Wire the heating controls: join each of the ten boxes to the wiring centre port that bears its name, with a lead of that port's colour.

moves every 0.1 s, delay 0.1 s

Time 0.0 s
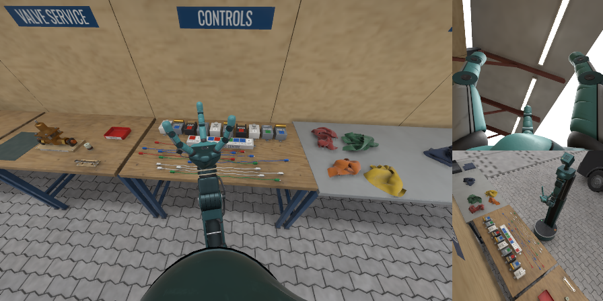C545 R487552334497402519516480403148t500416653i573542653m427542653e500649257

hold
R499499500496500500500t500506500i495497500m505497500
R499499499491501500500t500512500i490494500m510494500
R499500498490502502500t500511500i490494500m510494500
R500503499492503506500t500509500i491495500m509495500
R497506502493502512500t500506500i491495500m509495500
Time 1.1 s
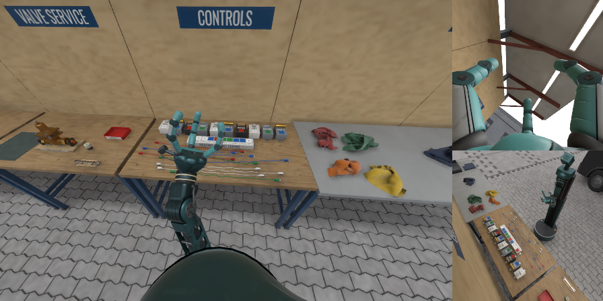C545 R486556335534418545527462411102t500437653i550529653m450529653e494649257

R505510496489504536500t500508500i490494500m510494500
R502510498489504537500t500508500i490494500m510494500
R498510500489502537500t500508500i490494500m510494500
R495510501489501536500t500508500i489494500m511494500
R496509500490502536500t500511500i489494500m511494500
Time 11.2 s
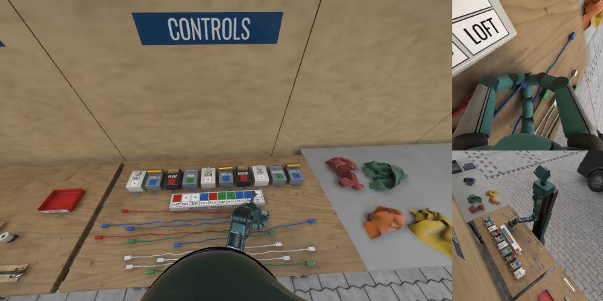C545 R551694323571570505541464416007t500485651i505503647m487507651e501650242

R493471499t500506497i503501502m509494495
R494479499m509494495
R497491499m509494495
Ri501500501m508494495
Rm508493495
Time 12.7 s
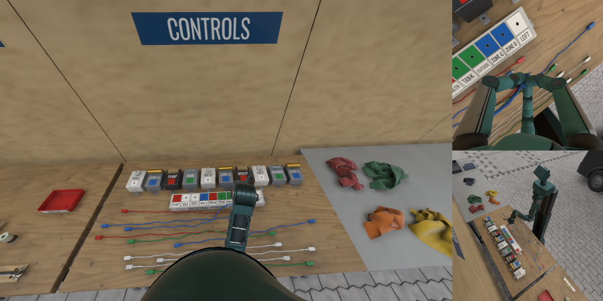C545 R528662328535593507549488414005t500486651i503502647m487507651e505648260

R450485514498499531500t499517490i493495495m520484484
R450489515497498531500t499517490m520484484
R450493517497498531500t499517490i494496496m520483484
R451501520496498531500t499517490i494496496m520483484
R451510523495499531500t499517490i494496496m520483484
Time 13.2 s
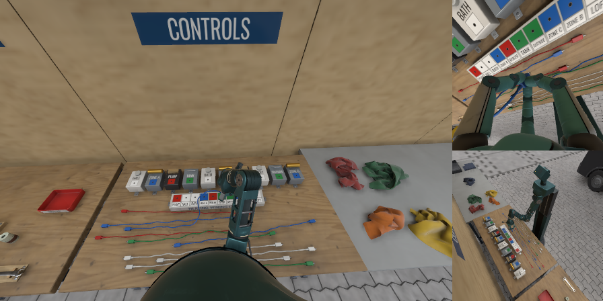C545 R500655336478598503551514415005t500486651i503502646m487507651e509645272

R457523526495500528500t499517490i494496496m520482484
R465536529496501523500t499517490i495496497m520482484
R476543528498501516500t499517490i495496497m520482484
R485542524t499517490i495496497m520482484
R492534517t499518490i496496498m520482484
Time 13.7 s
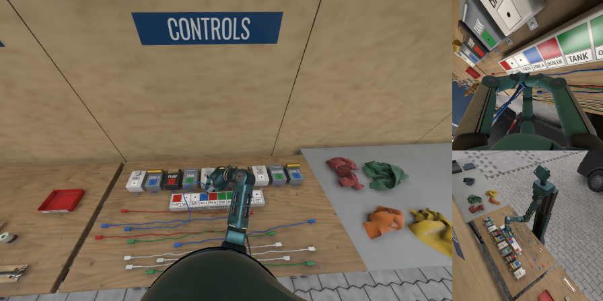C545 R481669349443582495544525414005t500486651i503502646m487507651e508644274

R497522511t499518490i496497498m520481484
R499511505t499518489m520481483
Rt499513493i503501502m514484489
Rt499513493i504501503m514484489
Rt499513493i504501503m514484489
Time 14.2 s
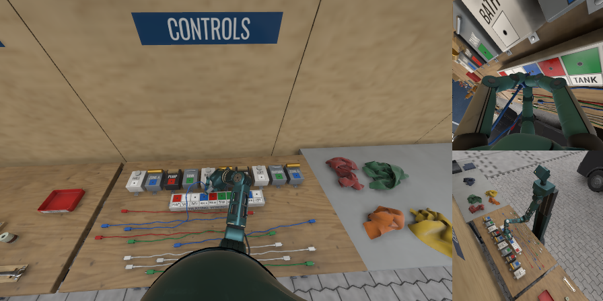C545 R479677353443582496543526414006t500486651i504502647m487507651e508644276

Rt499513493i501500501m514484489
Rt499513493i500499500m514484489
Rt499513493i499499499m514484489
Rt499511494i501500500m512487491
Rt499513493i499498498m514485489
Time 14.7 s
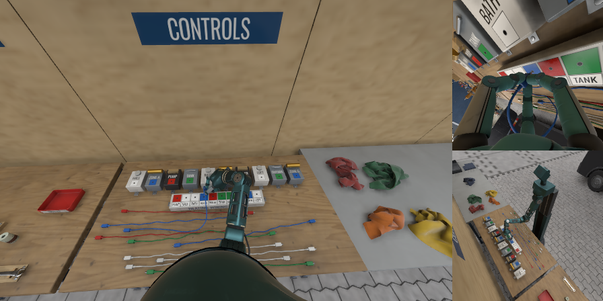C545 R479677353443582496543526414007t500486651i506503649m487507651e508644276

Rt499513493i499498499m514485489
Rt499508496i504501502m509490494
Rt499509496i504501502m510489493
Rt499508496i497498498m510490493
Ri496498497m510491494
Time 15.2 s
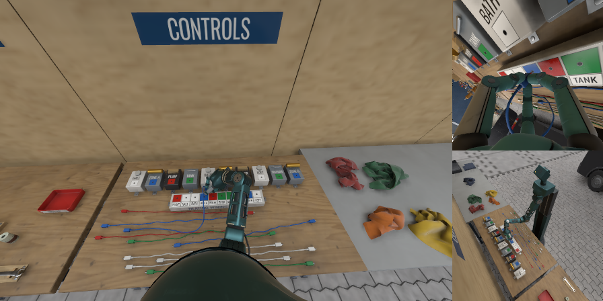C545 R479677353443582496543526414009t500486651i508504650m487507652e508644276

R500501500m509491494
R499504498501498503500t499509495i501500500m509489493
R498509496501497505500t499511494i499499499m512487491
R497510495501498504500t499512494i496498498m514486490
R496508495t499512494m514486490
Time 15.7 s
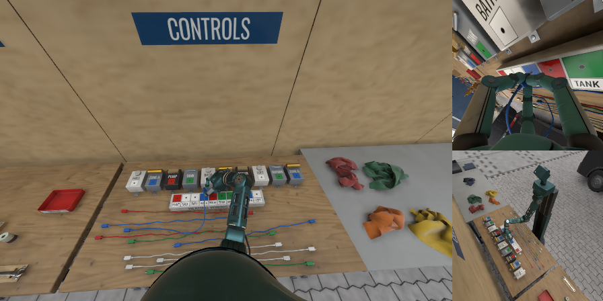C545 R479679352440580496544529415007t500486651i505503648m487507651e508644275

R495505496t499512494m514486490
R494504496t499512494i497498498m514486490
R495504497t499512494m514486490
R496504497t499512494i498498499m514486490
R497503498t499512494m514486490
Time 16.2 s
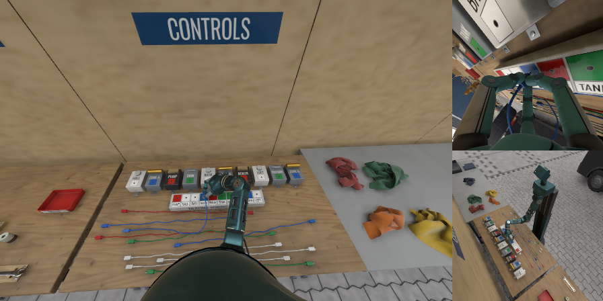C545 R476682350439579496544530415006t500486651i504502647m487507651e507645273

R498503498t499513493i497498498m515485489
R499505499t499515492i494496496m517483487
R499507500t499517491i492495495m519482485
Rt499518490i491495494m520482484
R499505500t499518490m520482484
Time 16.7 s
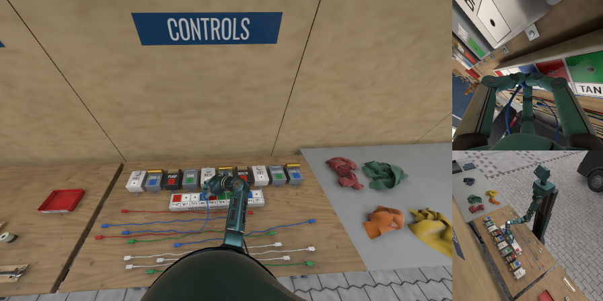C545 R476683350439579496544530415005t500486651i504502647m487507651e507645273

Rt499518490i492495495m520482484
Rt499517490m520482484
Rt499520488i489494493m522480482
R498505500500500495500t499526483i483490486m529477474
R498506500500500490500t499526482i482489485m530477472
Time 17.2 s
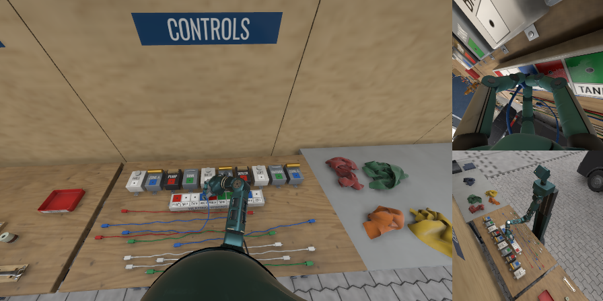C545 R476683350439579496544530415005t500486651i504502647m488507651e507645273

R498507500500499488500t499526482m530477472
R498508500500499489500t499526482i483490486m530476472
R498509500500500492500t499525484m529477474
R499511499t500524485i479488481
R499513499
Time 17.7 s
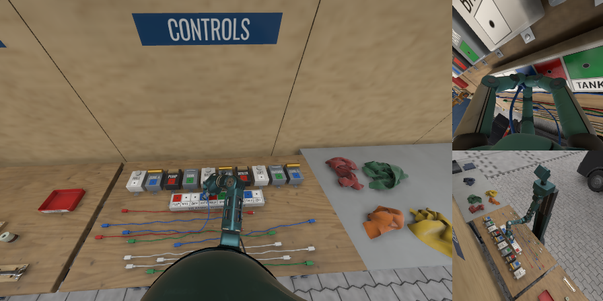C545 R476683351452588498549524416004t500487650i502501646m488507651e505645273

R498514499
hold
hold
hold
R499506500
R500503500500500500500i481489483m531482475
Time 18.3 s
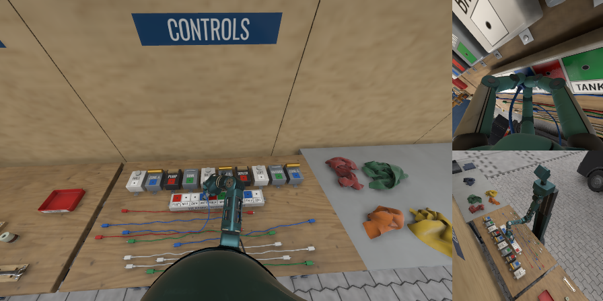C545 R476684351452588498548524416003t500487650i501501645m488507651e504645272

R500501500t500517490i488493490m524486483
R500500500t500503498i504502501m508495495
R500499500t500493502i516509506m495503501
R500498500t500492502i518511507m494504501
R500497500t500492502m493504502
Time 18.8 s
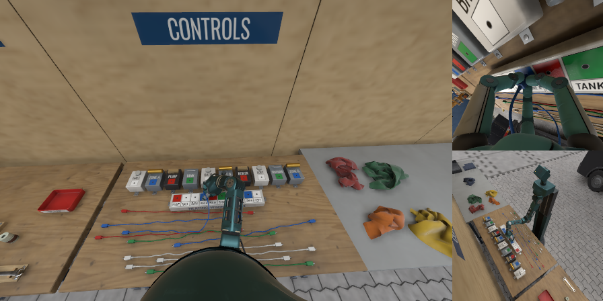C545 R476684350452588498548524416013t500483651i509505649m485508651e505646271

R500495500t500496501i506504502
R501490500t500499501i503502502m499501501
R504484501t500501500i501501501
R506477501
R508471500i499500500
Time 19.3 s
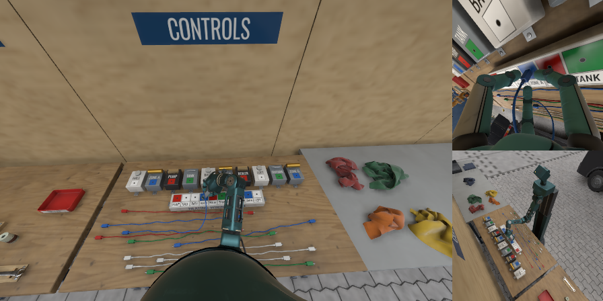C545 R477680350452588498548524416028t500478653i519511653m481511653e505645272

R509467501
R506466500500499500500
R491468493505493500500
R474471487511485499500
R465478482517478498500
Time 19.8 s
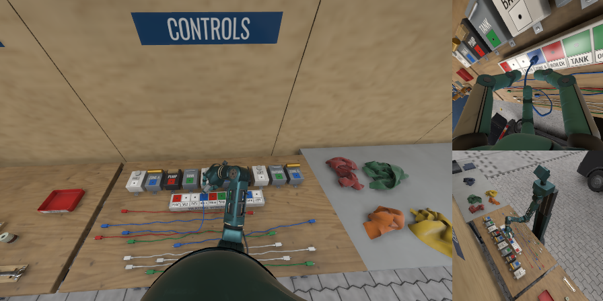C545 R477662348453588499553528420027t500478652i519511653m481511653e506644275

R465483483521473497500
R467489484522471497500
R469493485522470497500
R470496485523470497500
R469499484523471498500
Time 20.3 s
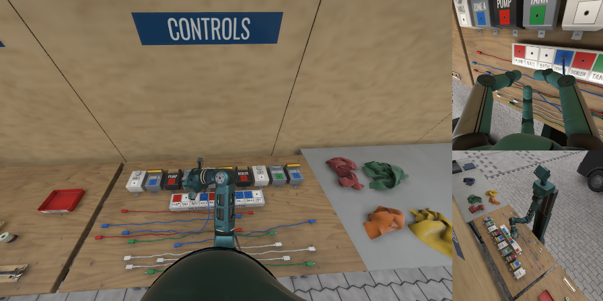C545 R461655340455589510583546469027t500478652i519511653m481511653e502645272

R469502484523471498500
R469504484524471498500
R470506485524471498500
R470507485524471498500
R470508485524471498500
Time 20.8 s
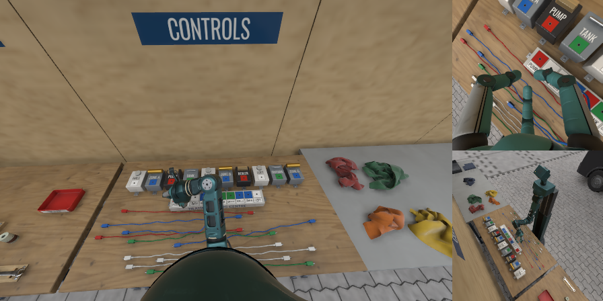C545 R445657333450584523585542532027t500478652i519511653m481511653e498647267

R470509485523471499500
R470509485523471499500
R470509486524471499500
R470510486524471500500
R471510486523471500500
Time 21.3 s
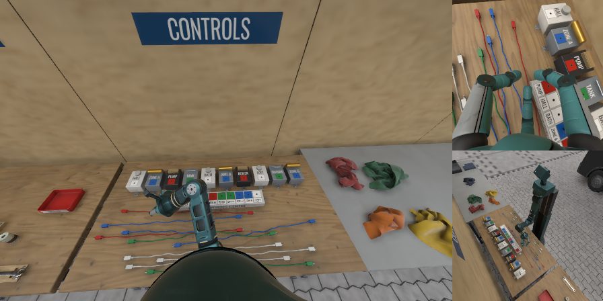C545 R429661325439574529556515582027t500478652i519511653m481511653e495647265

R471511486523471500500
R470511487523470500500
R469512487523470500500
R468514487523470500500
R466517487521469499500
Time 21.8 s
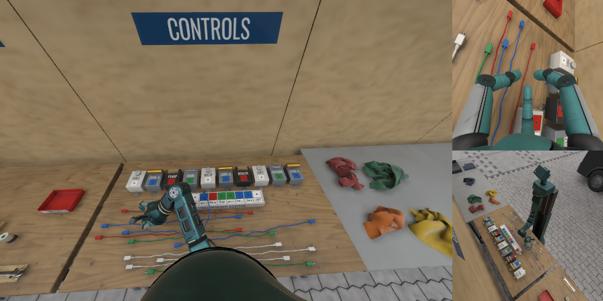C545 R413667318425563521507477597027t500478652i519511653m481511653e489646267

R464519487518469497500
R465519488511475495500
R469517490503483494500
R480511493499491494500
R490505497499496496500
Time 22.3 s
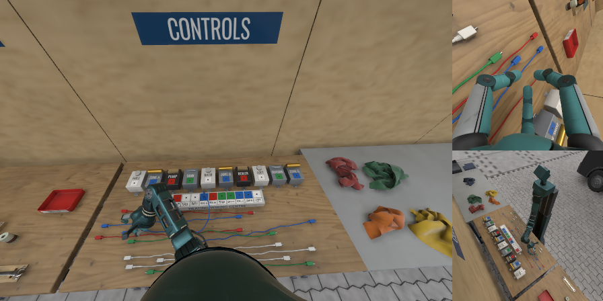C545 R396676311424565500466460585027t500478652i519511653m481511653e477641274

hold
hold
R501499500499500500500
hold
hold
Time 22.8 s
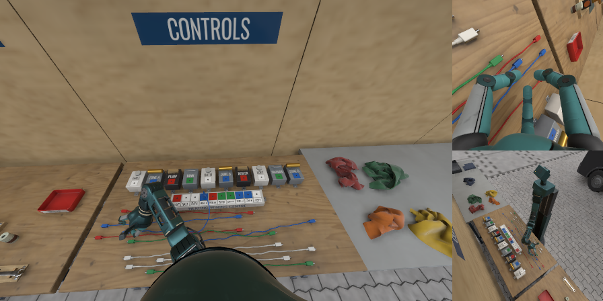C545 R395677310426567498463461584027t500478652i519511653m481511653e474639276

R500501500
R500505500e500505500
R501513500e500513500
R500518500e500519500
R500517500e500518500
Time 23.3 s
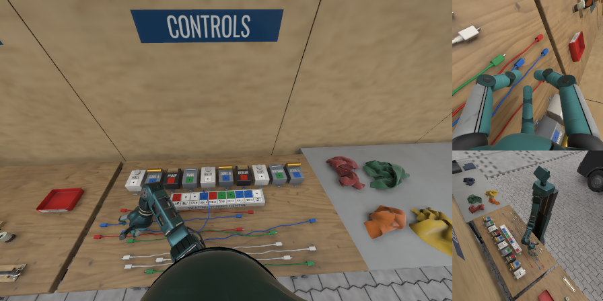C545 R395677310426567498463461584027t500478652i519511653m481511653e474638277

R500510500e500512500
hold
hold
R500500500
hold
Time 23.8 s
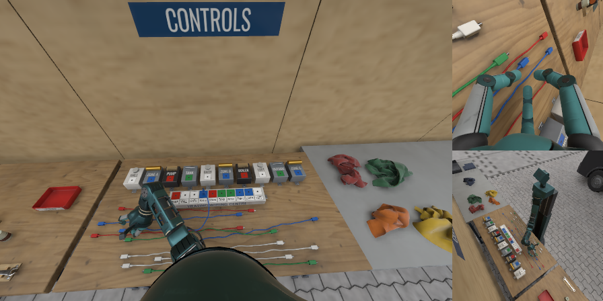C545 R395677310426567498463461584027t500478652i519511653m481511653e474639277

hold
R495503498500498499500
R487508496500494498500
R480511495500492497500
R478513494499491496500
R481514495499493497500
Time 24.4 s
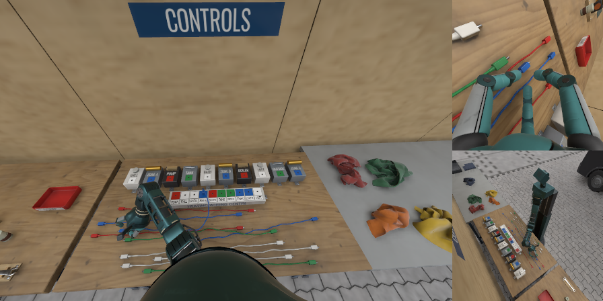C545 R391680309428569493456462582027t500478652i519511653m481511653e469636279

R487515497
R492514498
R495511498i499499500m501499500
R496508500t500503501i495497500m505497500
R497508501
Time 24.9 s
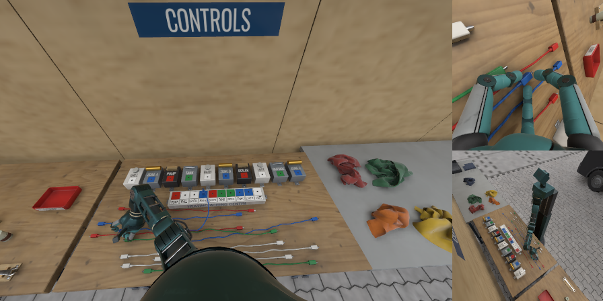C545 R384686307430570488450464579025t500481651i518511653m481511653e462630283

R496509502t500501502m505497500
R497511502t500499501i497498499m503498499
R498511502501501499500t500503499i491495495m510495495
Rt500508496i485492491m515491491
Rt500510496i485491491m517490490
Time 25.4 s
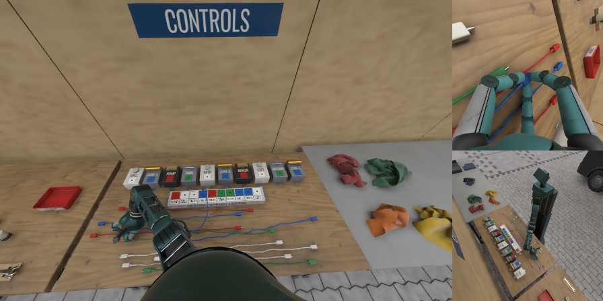C545 R383687307430570487450464579013t500486650i512507652m486508653e461630284

Ri491495494
R498505503
R498497503i492496496
R500486503
R504474502
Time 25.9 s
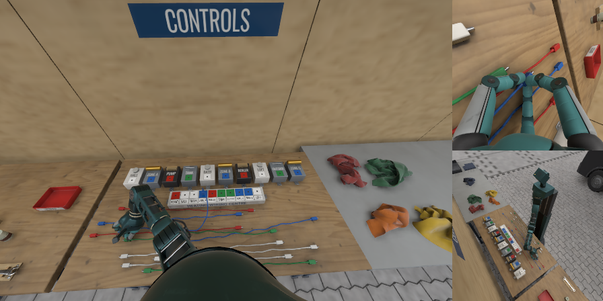C545 R384686307430571488450465579006t500486651i503502646m487508652e462630283

R507474501t500506497i499500500m512493494
R506485500
hold
hold
R499501500
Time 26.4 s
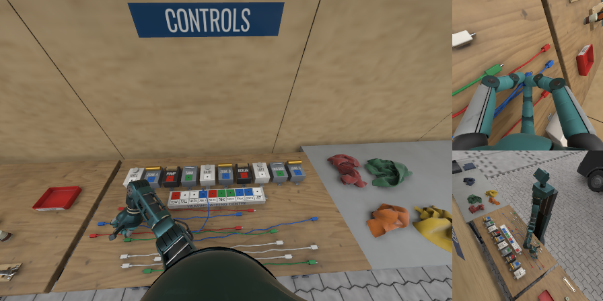C545 R386678308430571488450464579005t500486651i502501647m486508653e464632282

hold
hold
R501494501502501503500t500510495i495497497m517490490
R502488503505503506500m517490489
R503480505511502509500
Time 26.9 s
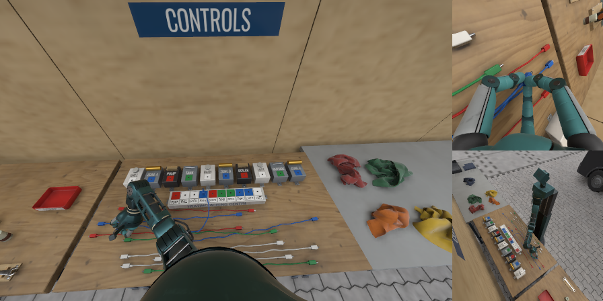C545 R386677307429570489451463579005t500486651i502501647m487508653e465632281

R505474505519499510500
R505472506526495508500
R505474507528493505500
R504477509529491502500
R505479511529490500500
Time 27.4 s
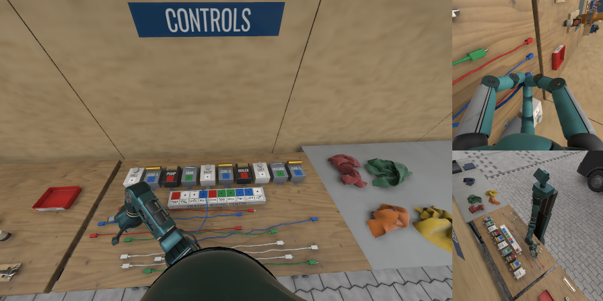C545 R388665311420560508455433559005t500486651i502501647m487508652e471639274

R506480513528490498500
R507481514528490496500
R509481516527489493500
R511482517527488491500t500511495i494496496m518490489
R513482518526488489500t500511494m519489488
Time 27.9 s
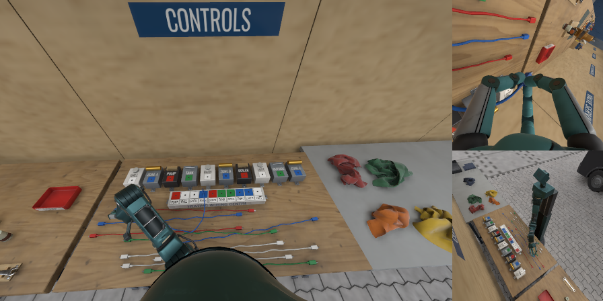C545 R391655318420556522445417511005t500486651i502501647m487508652e471640270

R515484519525489487500t500512494i493496495
R516484520523489484500t500513493i491495494m521488486
R518486521521490481500t500515492i489493492m523486484
R518489522519491479500
R518492523518491477500i490494492
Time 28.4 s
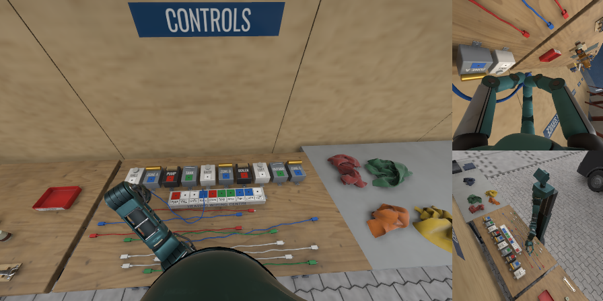C545 R399646328429563531429438466004t500486651i501501646m487507652e469639271

R517494525517492475500t500516491
R516497526516492475500
R513501527515492475500
R510505527514492474500
R505510528514492474500
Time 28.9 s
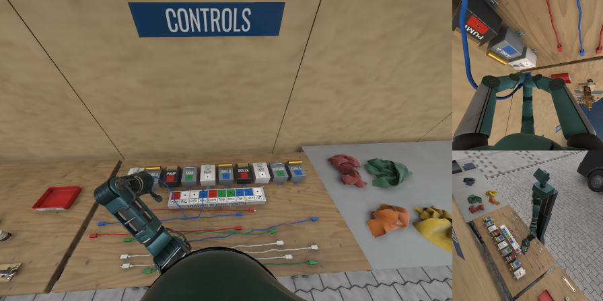C545 R408644342454578543420484442003t500486651i501501646m487507652e464635274

R500516529514492474500t500517491i489494492m524486484
R494524530511493478500
R487532530508495485500
R484533527504497493500
R485529520502499498500
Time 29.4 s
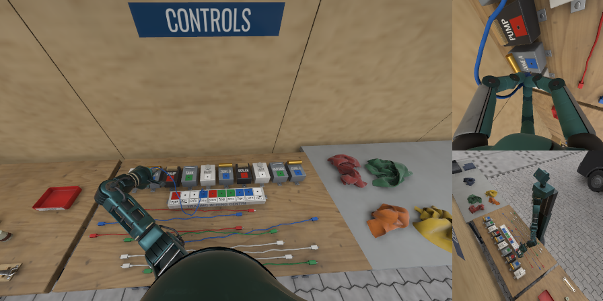C545 R408654357480581555431528434003t500486651i501501646m487507652e458631276

R490520512
R494511506
R498504503500500501500t500516491
R499501501t500511494i495497497m518490489
hold
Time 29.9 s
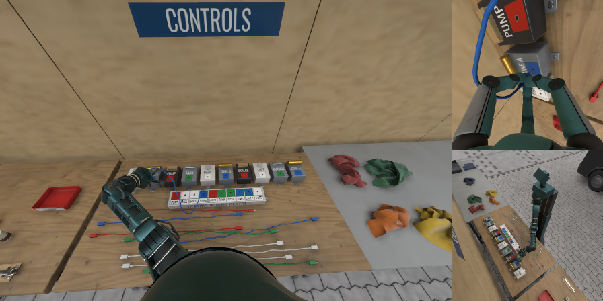C545 R403663363481581556432530433003t500486651i501501646m487507652e455627280

hold
hold
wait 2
R499505502
R498509503499500499500
R497510504
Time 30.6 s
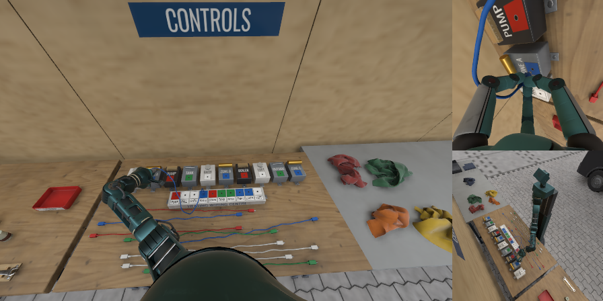C545 R403664363481581556432530433004t500486651i501501646m487507652e455626280

R496507504
R495505504
R495504503
R496504503
R497503503
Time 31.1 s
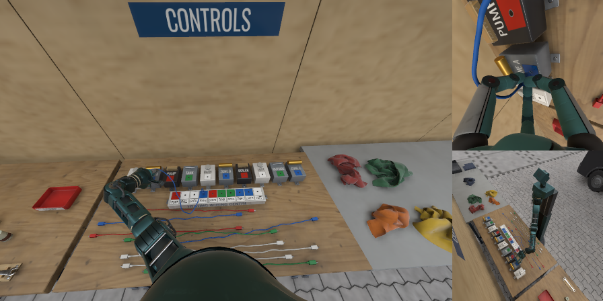C545 R401668365482581555432530433004t500486651i501501646m487507652e452623282

R498503502
R498504501t500513494i494497496m519489488
R499506501t500515493i492495495m521488487
R499507500t500516491i490494493m523487484
R500507500t500517490i489494492m524486483
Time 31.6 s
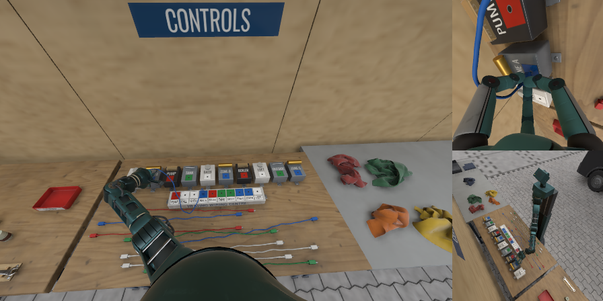C545 R399669366481581556432530433003t500486651i501500646m487507652e451622283

hold
Rt500517491
hold
Rt500520488i486492489m528484479
R500506501494500498500t500525484i480489483m533481472
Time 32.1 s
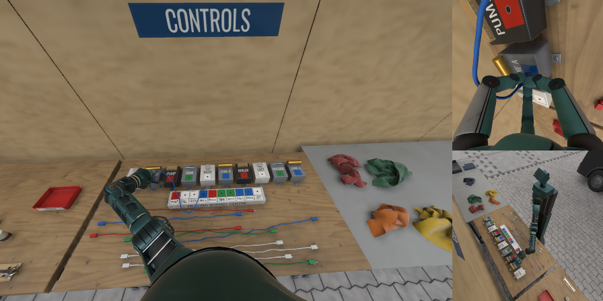C545 R399669366481581556432530433003t500486651i500500645m487507652e451622283

R500508501490500497500t500526483i480488482m534480471
R500509501489500497500
R501511500492500497500
R501512500495500498500
R500512501
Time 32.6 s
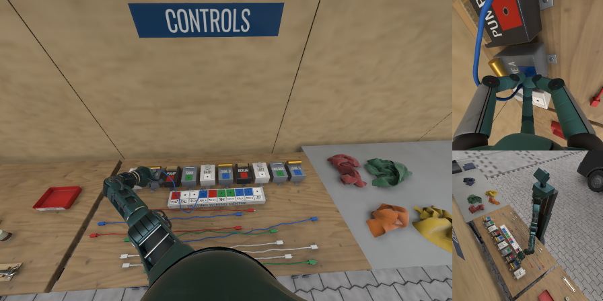C545 R399670366484587547433525431002t500487651i500500645m488507652e448617287

R500513501
R500515501
hold
hold
R500508501499500499500
